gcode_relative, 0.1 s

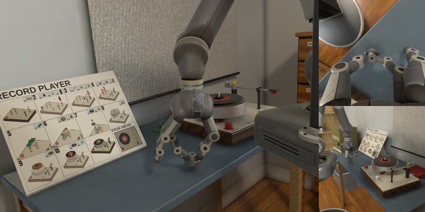R 243 302 58, 2 5 -100, 34 94 5, 21, tips 0 -23 175, 30 95 176, 0 22 178, -30 96 176. Base. Camera -485 604 390, 93 -28 -24, -31 -95 -9

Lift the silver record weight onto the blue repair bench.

G91 G1 X0.0 Y0.4 Z-0.8 A0.0 B0.0 C0.0 S6.5
